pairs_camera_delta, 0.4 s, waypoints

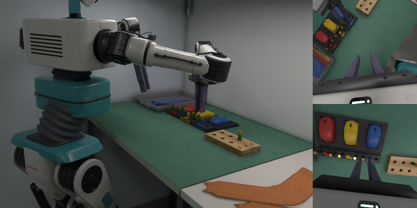R 189 20 1378, -2 96 27, 51 25 -82, 22. L -46 -67 1321, 23 95 20, -25 25 -93, 39. Base. Camera 474, 2 -96 -27

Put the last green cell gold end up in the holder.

R: position x=+52 y=+9 z=-84 rotation rx=-0.1 ry=+0.0 rz=+0.1 | L: position x=+0 y=+0 z=+0 | base forward=+0 left=+0 turn_left=+0.0
